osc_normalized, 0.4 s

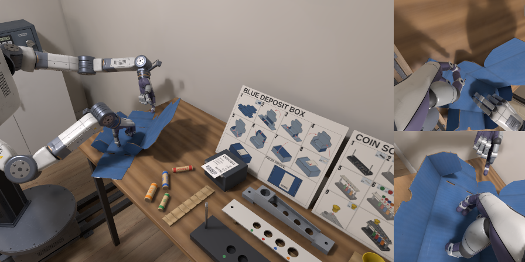R 601 5 797, 1 0 -100, 37 93 1, 67, tips 15 6 124, 24 87 125, 6 88 125, -10 40 66, -21 39 60. L 656 192 875, -23 -96 -19, -48 -6 88, 0, tips 33 -78 94, 29 -110 121, 5 -40 64, -10 -38 59, -22 -38 55. Base. Camera 962 -979 1553, -3 81 -58, 100 4 0

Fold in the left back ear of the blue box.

[0.000, 0.000, 0.000, 0.000, 0.000, 0.000, -0.45, 0.001, 0.001, 0.006, 0.000, 0.000, 0.000, 0.000, 0.000, 0.000, 0.000, 0.000, 0.000, 0.000, 0.000, 0.000, 0.216, 0.001, -0.126, 0.001, 0.011, 0.002, 1.00, 0.000, 0.000, 0.000, 0.000, 0.000, 0.000, 0.000, 0.000, 0.000, 0.000, 0.000, 0.000, 0.000, 0.000, 0.000, 0.000, 0.000, 0.000]
